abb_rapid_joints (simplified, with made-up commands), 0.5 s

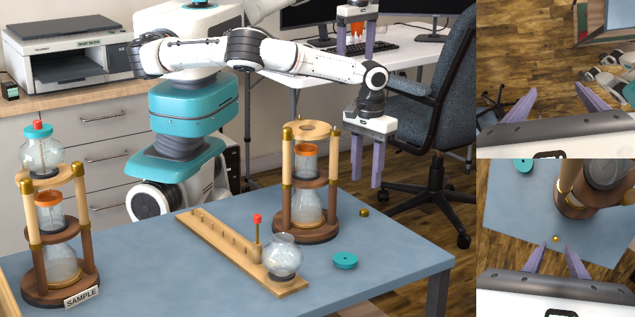R joints 103 15 -121 61 -65 74 153, 585 -141 99, 0 0 -100, -91 41 0, 49. L joints 118 71 -97 105 -76 106 2, 401 381 258, 0 1 -100, -54 -84 0, 100. Torso joints 392. Base. Camera 950 -1609 779, -40 83 -39, 90 43 -2
T_ROB_R: MoveAbsJ [103.1,15.3,-121.0,61.0,-64.7,73.5,152.7], v10, fine, tool0;
T_ROB_R: g_MoveTo 49.4;
T_ROB_L: MoveAbsJ [117.9,71.4,-97.5,105.2,-76.4,106.2,2.2], v10, fine, tool0;
T_ROB_L: g_MoveTo 99.5;
Set_torso [392.3];
Set_base [0.0,0.0,0.0];

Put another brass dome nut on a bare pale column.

T_ROB_R: MoveAbsJ [97.5,14.4,-122.4,59.5,-67.1,68.2,152.8], v150, fine, tool0;
T_ROB_R: g_MoveTo 50.0;
